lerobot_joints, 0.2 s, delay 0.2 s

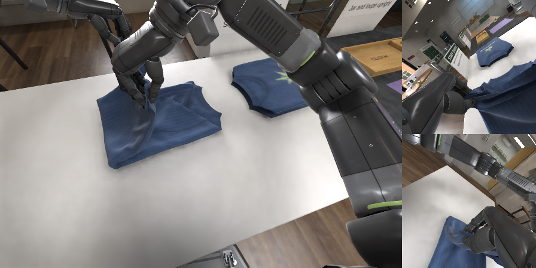R joints 96 19 -60 97 102 -79 -15, 428 57 202, -1 9 -100, -8 99 9, 1, tips 14 34 124, 21 50 126, 5 50 127, -13 48 122, -28 49 110. L joints 108 35 -83 66 123 -61 -40, 647 116 202, 10 -23 -97, -39 89 -25, 0, tips 16 -41 125, 22 -54 126, 4 -49 126, -13 -47 122, -28 -49 109. Torso joints 180. Base. Head -9 46. Camera 158 -16 449, 56 -10 -82, -15 -99 2
{"right_j1.pos": 96.5, "right_j2.pos": 19.0, "right_j3.pos": -60.1, "right_j4.pos": 97.4, "right_j5.pos": 102.1, "right_j6.pos": -78.6, "right_j7.pos": -15.1, "right_grip.pos": 1, "right_thumb_x.pos": 14.4, "right_thumb_y.pos": 33.8, "right_thumb_z.pos": 124.4, "right_index_x.pos": 21.4, "right_index_y.pos": 49.9, "right_index_z.pos": 125.5, "right_middle_x.pos": 4.9, "right_middle_y.pos": 50.4, "right_middle_z.pos": 126.9, "right_ring_x.pos": -12.9, "right_ring_y.pos": 47.6, "right_ring_z.pos": 122.1, "right_little_x.pos": -27.9, "right_little_y.pos": 48.9, "right_little_z.pos": 109.5, "left_j1.pos": 108.4, "left_j2.pos": 35.4, "left_j3.pos": -83.4, "left_j4.pos": 65.7, "left_j5.pos": 123.0, "left_j6.pos": -61.3, "left_j7.pos": -39.9, "left_grip.pos": 0, "left_thumb_x.pos": 16.3, "left_thumb_y.pos": -40.7, "left_thumb_z.pos": 124.9, "left_index_x.pos": 22.2, "left_index_y.pos": -54.1, "left_index_z.pos": 126.4, "left_middle_x.pos": 3.9, "left_middle_y.pos": -48.6, "left_middle_z.pos": 125.5, "left_ring_x.pos": -12.7, "left_ring_y.pos": -46.7, "left_ring_z.pos": 121.9, "left_little_x.pos": -27.8, "left_little_y.pos": -49.4, "left_little_z.pos": 109.4, "t1.pos": 179.6, "forward.pos": 0.0, "left.pos": 0.0, "turn_left.pos": 0.0, "pan.pos": -8.7, "tilt.pos": 45.7}

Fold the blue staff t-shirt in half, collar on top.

{"right_j1.pos": 96.4, "right_j2.pos": 19.1, "right_j3.pos": -60.0, "right_j4.pos": 97.4, "right_j5.pos": 102.1, "right_j6.pos": -78.6, "right_j7.pos": -15.3, "right_grip.pos": 0, "right_thumb_x.pos": 20.6, "right_thumb_y.pos": 76.3, "right_thumb_z.pos": 101.4, "right_index_x.pos": 18.0, "right_index_y.pos": 25.7, "right_index_z.pos": 112.4, "right_middle_x.pos": 5.2, "right_middle_y.pos": 35.5, "right_middle_z.pos": 118.6, "right_ring_x.pos": -12.4, "right_ring_y.pos": 47.4, "right_ring_z.pos": 121.6, "right_little_x.pos": -27.8, "right_little_y.pos": 48.9, "right_little_z.pos": 109.5, "left_j1.pos": 108.4, "left_j2.pos": 35.2, "left_j3.pos": -83.4, "left_j4.pos": 65.5, "left_j5.pos": 123.0, "left_j6.pos": -61.2, "left_j7.pos": -39.9, "left_grip.pos": 0, "left_thumb_x.pos": 21.0, "left_thumb_y.pos": -82.5, "left_thumb_z.pos": 99.8, "left_index_x.pos": 19.2, "left_index_y.pos": -28.7, "left_index_z.pos": 113.4, "left_middle_x.pos": 5.6, "left_middle_y.pos": -36.7, "left_middle_z.pos": 118.3, "left_ring_x.pos": -12.7, "left_ring_y.pos": -46.7, "left_ring_z.pos": 122.0, "left_little_x.pos": -27.7, "left_little_y.pos": -49.5, "left_little_z.pos": 109.4, "t1.pos": 179.6, "forward.pos": 1.6, "left.pos": -6.5, "turn_left.pos": 0.0, "pan.pos": -8.8, "tilt.pos": 45.7}
